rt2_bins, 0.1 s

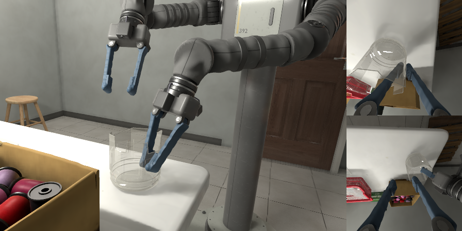R 734 -94 948, 43 21 -88, -44 90 0, 48. L 781 53 808, 46 -8 -88, 18 98 0, 5. Camera 1136 369 1052, -78 -57 -27, -60 80 5

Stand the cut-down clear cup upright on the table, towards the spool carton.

0 124 123 128 128 128 128 157 128 128 128 128 128 128 250
